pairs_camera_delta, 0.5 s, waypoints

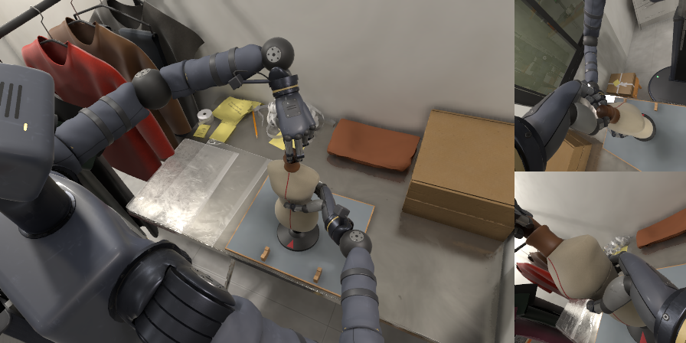R 102 58 952, -85 -14 50, 43 -73 53, 70, tips 14 4 124, 21 89 125, 5 88 125, -12 86 121, -28 106 101. L 81 -47 831, 14 64 76, -24 -72 65, 20, tips 16 -29 124, 24 -64 125, 6 -63 125, -10 -43 56, -22 -42 51. Base. Camera 1005, -14 -63 -76

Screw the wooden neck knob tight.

R: position x=+0 y=+0 z=+0 rotation rx=-0.1 ry=+0.0 rz=+0.0 grip=-15 thumb thumb_x=+3 thumb_y=+20 thumb_z=+0 index index_x=+0 index_y=-10 index_z=+0 middle middle_x=+0 middle_y=-5 middle_z=+0 ring ring_x=+0 ring_y=-3 ring_z=+0 little little_x=+0 little_y=+0 little_z=+0 | L: position x=-1 y=-1 z=+0 rotation rx=+0.5 ry=+1.5 rz=+1.8 grip=-15 thumb thumb_x=+2 thumb_y=-27 thumb_z=-11 index index_x=-3 index_y=+15 index_z=-5 middle middle_x=+0 middle_y=+12 middle_z=-5 ring ring_x=+0 ring_y=+0 ring_z=+0 little little_x=+0 little_y=+0 little_z=+1 | base forward=+0 left=+0 turn_left=+0.0
